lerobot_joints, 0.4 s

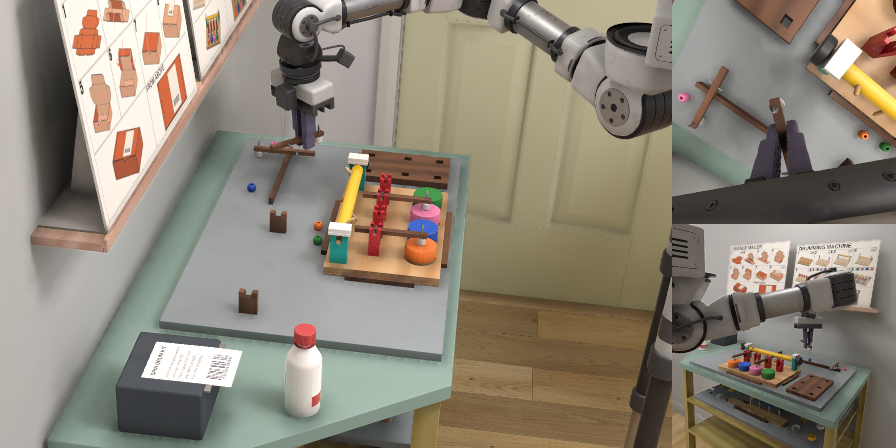R joints 38 104 -93 91 -77 94 -7, 773 58 113, -5 -10 -99, -86 51 0, 9. Torso joints 616. Base. Camera 226 1707 953, 24 -83 -50, -95 -31 4
{"j1.pos": 37.6, "j2.pos": 104.3, "j3.pos": -92.6, "j4.pos": 90.7, "j5.pos": -76.6, "j6.pos": 93.6, "j7.pos": -6.9, "grip.pos": 8, "t1.pos": 615.8, "forward.pos": 0.0, "left.pos": 0.0, "turn_left.pos": 0.0}

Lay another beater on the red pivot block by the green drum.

{"j1.pos": 45.9, "j2.pos": 108.8, "j3.pos": -87.4, "j4.pos": 105.0, "j5.pos": -70.1, "j6.pos": 91.9, "j7.pos": 17.5, "grip.pos": 5, "t1.pos": 615.8, "forward.pos": 0.0, "left.pos": 0.0, "turn_left.pos": 0.0}
